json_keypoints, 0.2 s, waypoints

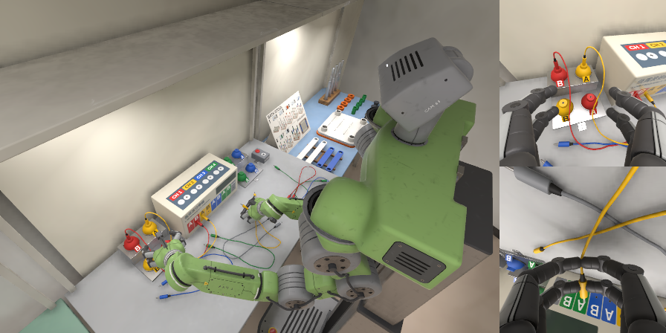R 455 -61 38, 61 -20 -77, -5 96 -28, 0, tips 18 -8 130, 18 5 130, -18 10 129, -18 -10 129. L 559 319 163, 79 -23 -58, -26 -97 2, 77, tips 18 47 147, 18 -46 147, -18 -46 147, -18 47 147. Base. Camera 59 535 977, 41 -61 -68, -82 -58 3
{"right": {"points": [381.8, -38.0, 130.9, 455.0, -71.0, 41.2, 454.1, -51.8, 35.6], "thumb": [18.5, -7.7, 130.0], "index": [18.4, 4.8, 130.1], "middle": [-18.4, 10.3, 128.6], "ring": [-18.4, -10.3, 128.7]}, "left": {"points": [464.3, 345.8, 231.8, 546.0, 272.0, 163.8, 571.2, 365.4, 161.6], "thumb": [18.3, 46.5, 146.7], "index": [18.4, -46.3, 146.9], "middle": [-18.4, -46.1, 146.7], "ring": [-18.4, 46.8, 146.6]}, "base": [0.0, 0.0, 0.000]}

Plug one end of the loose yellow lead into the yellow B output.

{"right": {"points": [373.4, -38.8, 123.9, 460.3, -68.6, 46.1, 456.6, -50.8, 37.7], "thumb": [18.4, 11.3, 114.3], "index": [18.4, -23.8, 104.6], "middle": [-18.4, -16.0, 108.0], "ring": [-18.4, 16.8, 108.6]}, "left": {"points": [464.3, 346.0, 231.6, 545.9, 272.0, 163.6, 571.2, 365.8, 161.4], "thumb": [18.3, 47.2, 146.0], "index": [18.4, -46.5, 147.0], "middle": [-18.4, -46.0, 146.7], "ring": [-18.4, 46.8, 146.5]}, "base": [-0.1, 0.0, 0.000]}
